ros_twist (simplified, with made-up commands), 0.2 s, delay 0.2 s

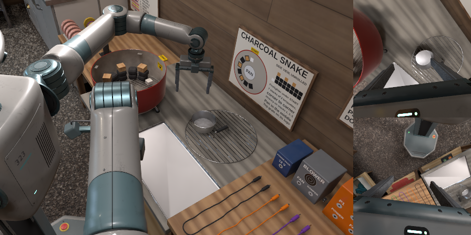R 383 -78 440, 0 0 -100, 0 100 0, 128. L 520 608 194, -1 0 -100, 100 1 -1, 128. Base. Camera 511 -445 1034, -4 72 -70, 100 9 3

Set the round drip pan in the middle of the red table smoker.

right_twist: {linear: {x: 0.000, y: 0.000, z: 0.000}, angular: {x: 0.00, y: 0.00, z: 0.00}}
right_gripper: {position: 0.128}
left_twist: {linear: {x: 0.094, y: -0.055, z: -0.181}, angular: {x: 0.01, y: 0.01, z: 0.04}}
left_gripper: {position: 0.128}
cmd_vel: {linear: {x: 0.000, y: 0.000}, angular: {z: 0.00}}
